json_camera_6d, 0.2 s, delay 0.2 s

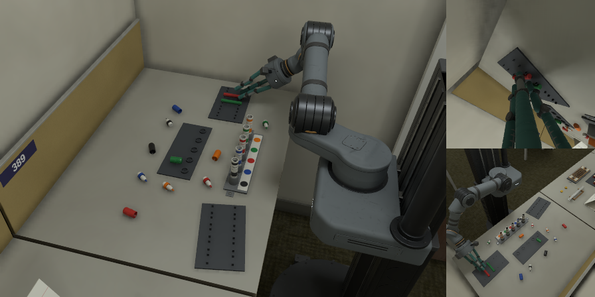R 70 -220 1641, -78 34 53, 58 69 42, 26. Base. Camera 1705, 3 -75 -66
{"arm": {"position": [0.070, -0.220, 1.641], "rotation": [0.224, -0.638, 0.737, 0.584, 0.693, 0.422], "gripper": 0.026}, "base": [0.000, 0.000, 0.000]}

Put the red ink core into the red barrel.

{"arm": {"position": [0.059, -0.215, 1.649], "rotation": [0.225, -0.638, 0.737, 0.584, 0.693, 0.422], "gripper": 0.013}, "base": [0.000, 0.000, 0.000]}
